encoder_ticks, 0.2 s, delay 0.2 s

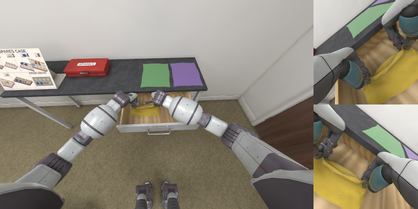R joints 51 26 -62 96 11 -69 57, 676 -9 719, -2 0 -100, 100 8 -2, 0, tips 19 46 154, 30 64 155, 5 66 155. L joints 35 32 -37 100 18 -62 32, 672 163 718, -1 0 -100, -99 16 1, 0, tips 22 -43 154, 30 -61 154, 5 -58 153. Torso joints 517. Base. Head -2 56. Camera 160 -2 1477, 56 -2 -83, -4 -100 0
2628,2345,1343,3137,2177,1260,2700,0,19,46,154,30,64,155,5,66,155,2450,2416,1624,3184,2255,1340,2407,0,22,-43,154,30,-61,154,5,-58,153,517,0,0,2048,2025,2685

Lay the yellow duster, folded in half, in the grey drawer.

2636,2348,1335,3137,2179,1262,2707,0,25,82,138,29,42,145,7,53,149,2451,2415,1625,3183,2254,1341,2406,0,25,-79,139,28,-39,144,7,-50,149,516,0,0,2048,2024,2685
